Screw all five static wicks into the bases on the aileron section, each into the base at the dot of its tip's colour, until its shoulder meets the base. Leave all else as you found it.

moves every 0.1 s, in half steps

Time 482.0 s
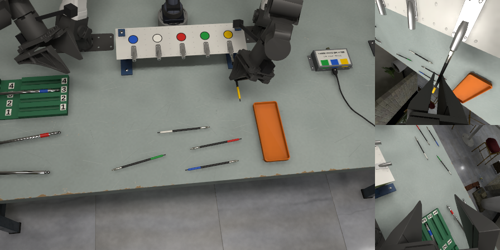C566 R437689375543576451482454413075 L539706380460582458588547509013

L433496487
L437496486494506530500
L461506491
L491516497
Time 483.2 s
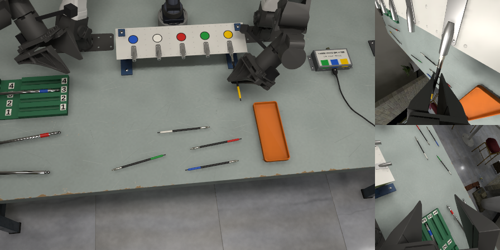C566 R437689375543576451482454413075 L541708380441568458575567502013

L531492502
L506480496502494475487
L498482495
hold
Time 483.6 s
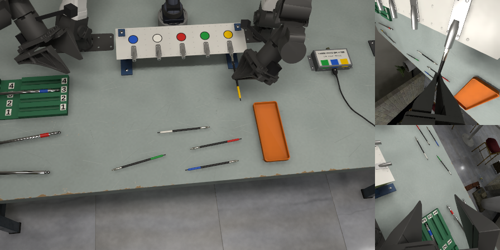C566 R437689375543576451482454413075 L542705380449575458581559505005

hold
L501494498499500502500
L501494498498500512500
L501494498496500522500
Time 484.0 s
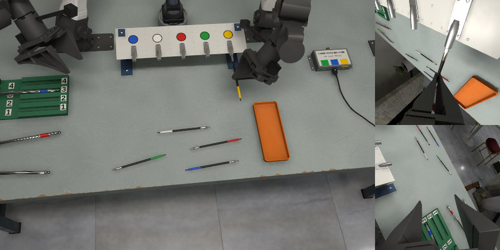C566 R437689375543576451482454413075 L542705380448574458580559505005

L501494498496500530500
L501494498496500530510
L501494498495500520507
L499494496497500509500
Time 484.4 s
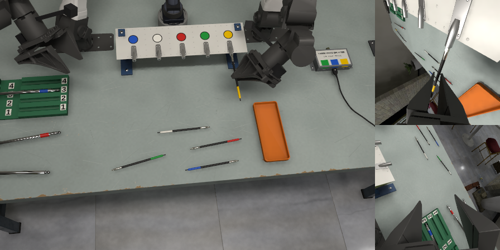C566 R437689375543576451482454413075 L542704380436564457569572504012

L499498497
hold
hold
L520478497495510496500
L537458492489520490504
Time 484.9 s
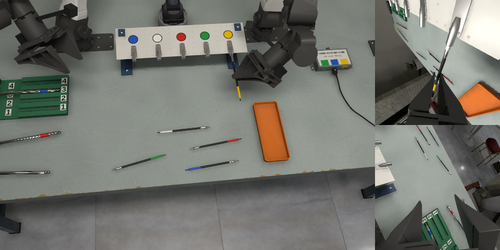C566 R437689375543576451482454413075 L543703380435563457569572502012

L532454482481536481500
L512464472475548474506
L488476456471556473500
L471484439469560472503
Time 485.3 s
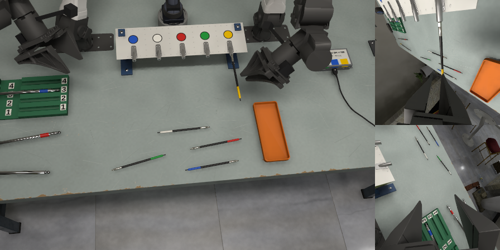C566 R437689375543576451482454413075 L546696374434567465575559471020

L452494420470562470500
L440504405468560470500
L435524397470558470500
L435542395472556471504
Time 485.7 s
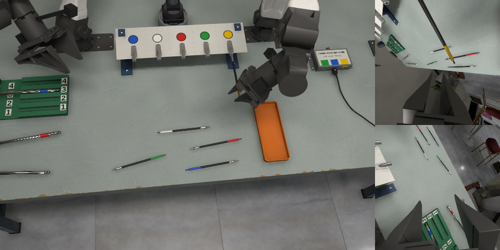C566 R437689375543576451482454413075 L536696357436573476565536433023

L440560398474554472500
L445572402473552474500
L450582406475550474500
L454586408477546475503
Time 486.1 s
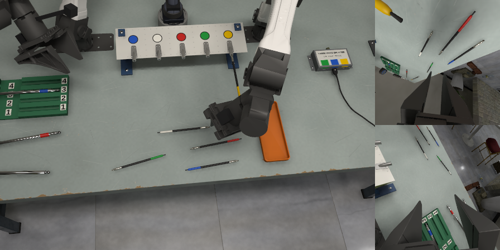C566 R437689375543576451482454413075 L525709338442580483542512410027

L456584413478544478500
L461576425481538481500
L475550455490524486500
L490524481496512492500
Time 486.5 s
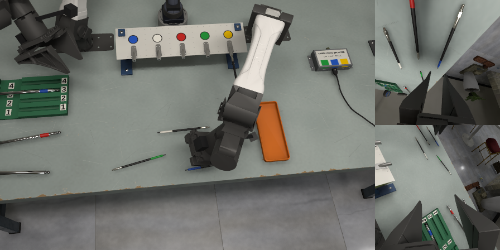C566 R437689375543576451482454413075 L518722323449585486520496402030

hold
hold
hold
L486522497501500498495
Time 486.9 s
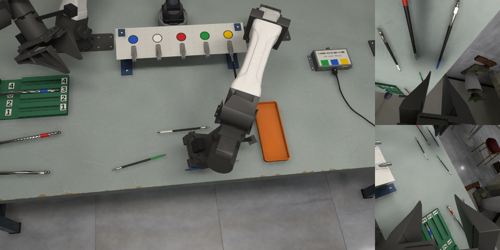C566 R437689375543576451482454413075 L517723323449585486518495402030

L472542495501500498493
L473546493
L481538493
L489530496
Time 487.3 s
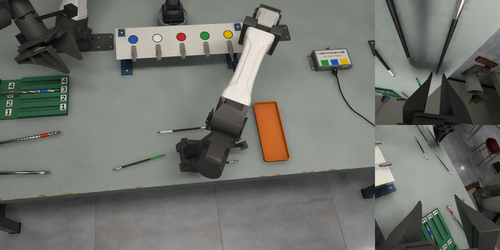C566 R437689375543576451482454413075 L513730322450585486518495402023

L496526499
L500516500
hold
L500508500500500500500
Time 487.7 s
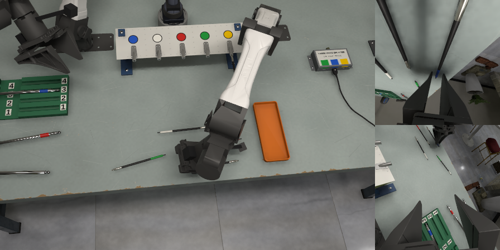C566 R437689375543576451482454413075 L512732322449585486518495402023

L500508500500500500477
hold
hold
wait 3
L488470509502488501500
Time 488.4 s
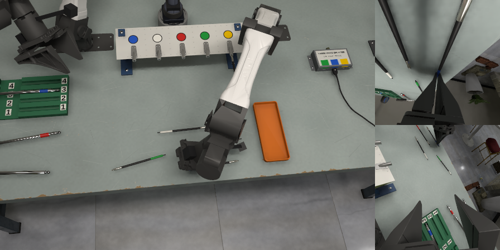C566 R437689375543576451482454413075 L512732322449585487518496402004

L476436521506472502500
L458422534511452504500
L446432540513438505500
L435442547514432509500
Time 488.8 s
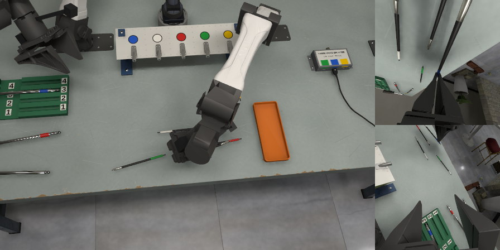C566 R437689375543576451482454413075 L505721328452585479544502410004

L430448548514430514500
L427452551512430519500
L427454551512428521500
L430456550510430525500
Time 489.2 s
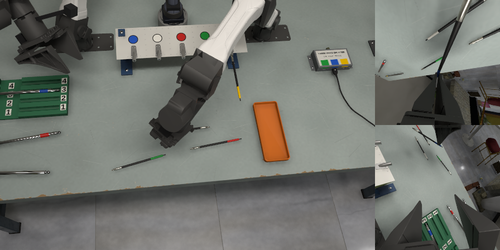C566 R437689375543576451482454413075 L492712337456583465578516439004

L433460546509432529500
L438466544510434533500
L443468541508434537500
L450472540508440539500
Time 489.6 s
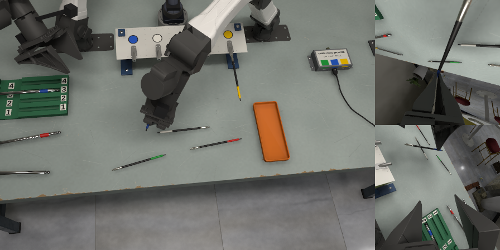C566 R437689375543576451482454413075 L480705346459577452591536479004

L456474542506444536500
L468482544506460525500
L482490540503476516500
L490494528
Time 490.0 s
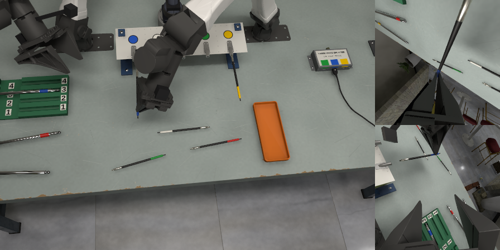C566 R437689375543576451482454413075 L474702354460572444586551505004

hold
hold
L498498499
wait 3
L499494504
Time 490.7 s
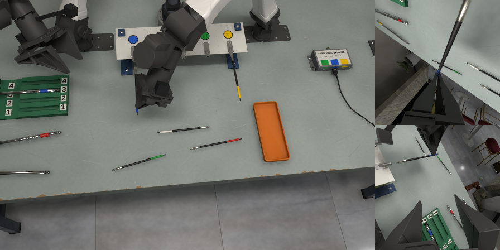C566 R437689375543576451482454413075 L474702356460572443585552506004

L499492510500498500500
L499492510
L498496512502498501500
L499498510
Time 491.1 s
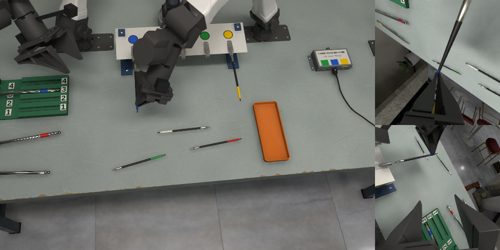C566 R437689375543576451482454413075 L473701357460572443585552507004

L499498508
L499500508
L497500508
L497500508
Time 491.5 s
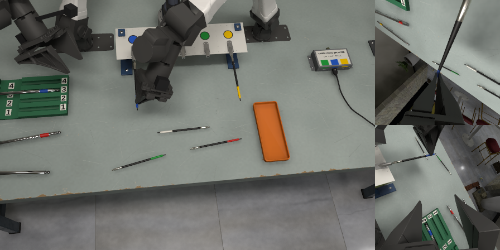C566 R437689375543576451482454413075 L473701359460572444585552507004

L499498508
hold
hold
hold
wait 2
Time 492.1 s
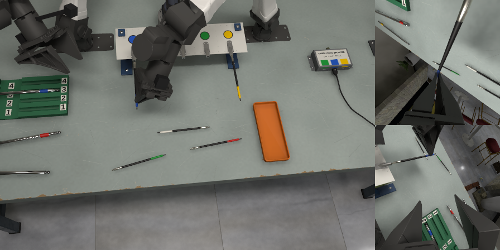C566 R437689375543576451482454413075 L473701360460572443585553507004

L501498504498500516500
L501498503497502533500
L501498503496502543500
L501496503496502543500
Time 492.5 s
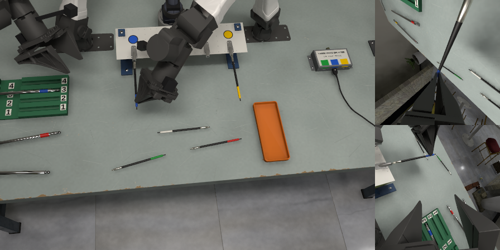C566 R437689375543576451482454413075 L473701360447561441573569505004

L501498503496502543500
L499498504496502541510
L499498502496502528508
hold
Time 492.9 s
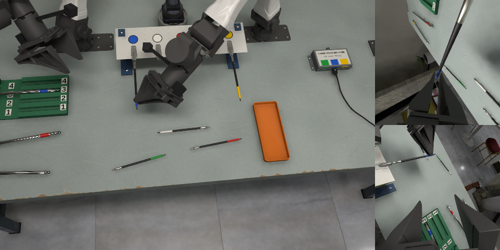C566 R437689375543576451482454413075 L473700360434546441556583503012

L499498502501500504500
L500498506502502501500
L495500526506508494500
L490504552514514484500
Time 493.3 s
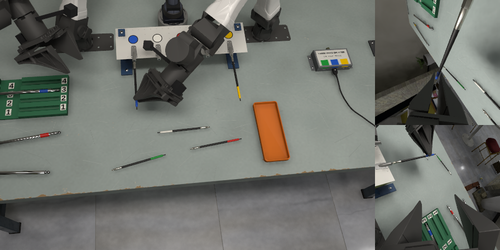C566 R437689375543576451482454413075 L473700363433549444557582503012

L489506568519518477500
L484502569519520477500
L464472542512514485500
L443446512
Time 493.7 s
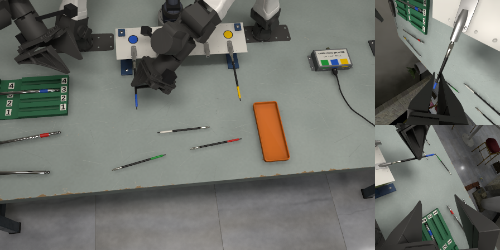C566 R437689375543576451482454413075 L470701372439565455571570507013

L436448501
L430456501498508518500
L423460501
L422464500
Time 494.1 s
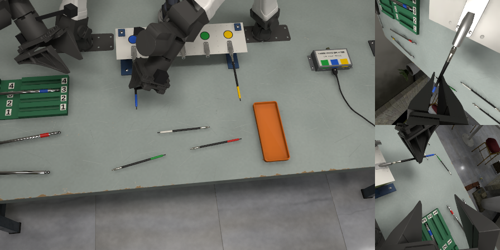C566 R437689375543576451482454413075 L468703372447572456578563509013

L420462497
L424466499
L451492502
L481522506
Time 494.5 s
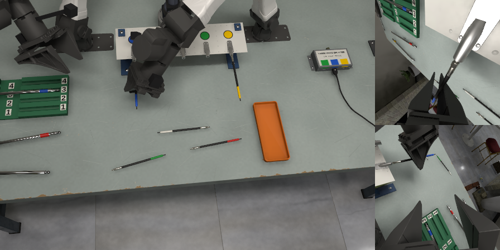C566 R437689375543576451482454413075 L464708372441569457574567506012

L515550512
L543568511
L552556516
L564552518
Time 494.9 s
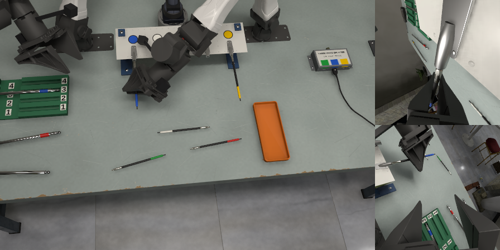C566 R437689375543576451482454413075 L465709372427550454557582499013

L570548518
L570548518
L570546518
L564540516
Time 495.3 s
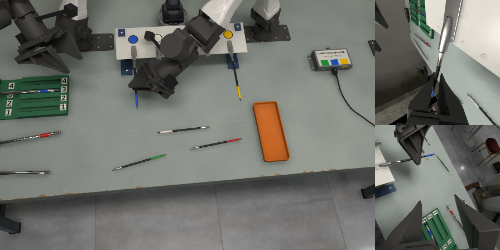C566 R437689375543576451482454413075 L470705373426550455557582500013

L537514511
L502484505
L473452499
L453428494
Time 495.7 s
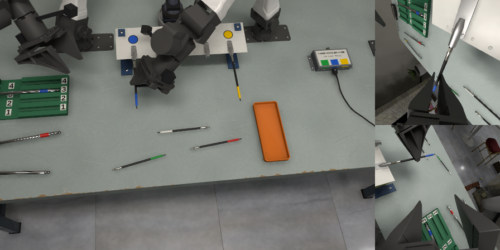C566 R437689375543576451482454413075 L469701374437566458570571507013

L446436490
L436448490
L427458489
L421464489
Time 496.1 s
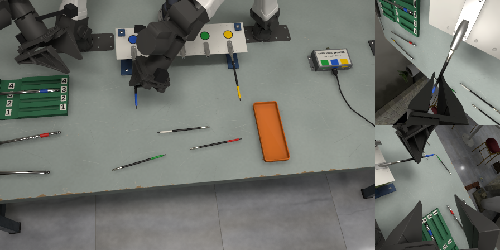C566 R437689375543576451482454413075 L468703373446573458577563509013

L417464488
L424468488
L452490492
L484518497
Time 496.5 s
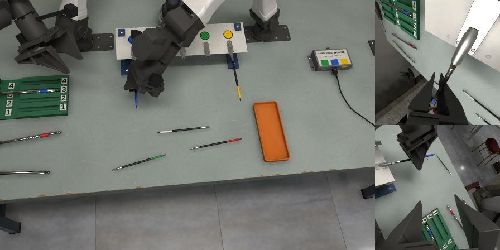C566 R437689375543576451482454413075 L464708373441569458574567506012

L516548502
L542568506497500514500
L549556511
L561552513
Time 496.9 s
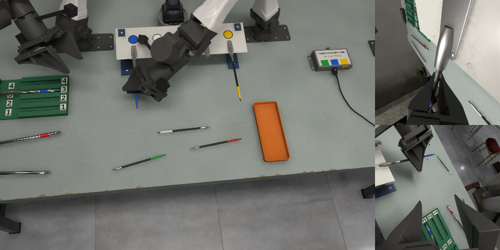C566 R437689375543576451482454413075 L465709373427551455558582499013

L569550514
L571548514
L572546513
L566540512
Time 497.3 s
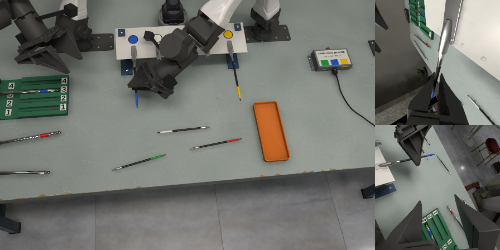C566 R437689375543576451482454413075 L469705373426551455557582500013

L540512508
L513488505511496470487
L505488504
L503494503
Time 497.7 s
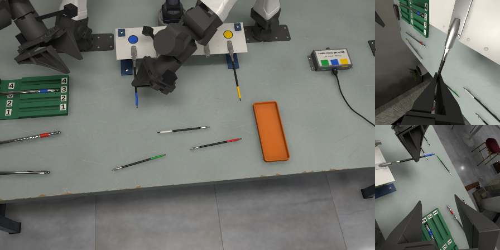C566 R437689375543576451482454413075 L470703373434561456566575505005

hold
hold
L503496503499502510500
L503494503497502520500
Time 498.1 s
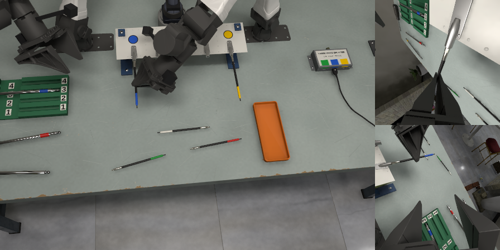C566 R437689375543576451482454413075 L470702373432559456564577504005

L503494503496502528500
L503496503496502528510
L503496503498502518507
L503498503499502508500
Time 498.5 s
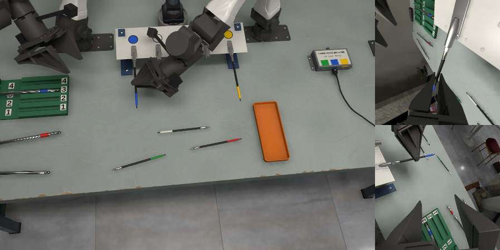C566 R437689375543576451482454413075 L471701374424547455552586502012

hold
hold
hold
L525482500495508496500
L547470498487518489505
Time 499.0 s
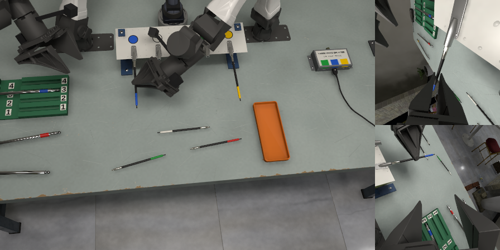C566 R437689375543576451482454413075 L472701374423547456552585501012

L542474489478532479500
L526490481472544471500
L519506475467550467500
L523522472465552467504
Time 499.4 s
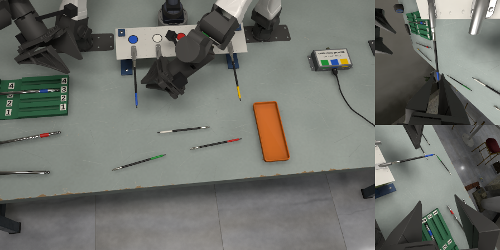C566 R437689375543576451482454413075 L478698371422553467562574472017

L529534472465552467500
L533540471465554467500
L537546468464554464500
L537548466463554466505
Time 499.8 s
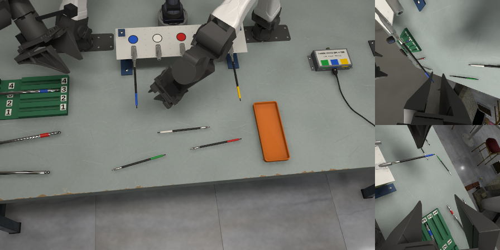C566 R437689375543576451482454413075 L484705365426564480559549436021

L536550464465554467500
L536550464465554467500
L535552459466554465500
L536554458466554465504
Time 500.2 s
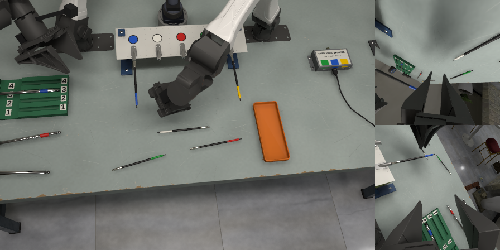C566 R437689375543576451482454413075 L491714358436576488540520411026

L534552459467550467500
L530544464469544472500
L521528476481530483500
L510514489
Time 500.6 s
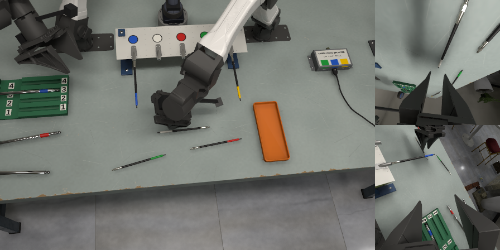C566 R437689375543576451482454413075 L496722351447584490515497401030

hold
hold
hold
L487522495499500497495
L473540493499500497493
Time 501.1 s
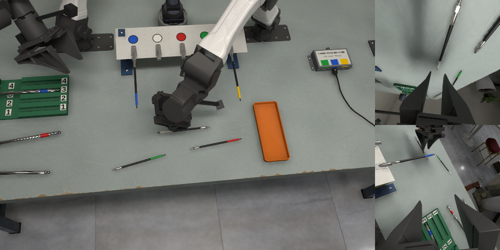C566 R437689375543576451482454413075 L495724351447584490513496401025

L475544491
L483536494
L491528497
L496524499
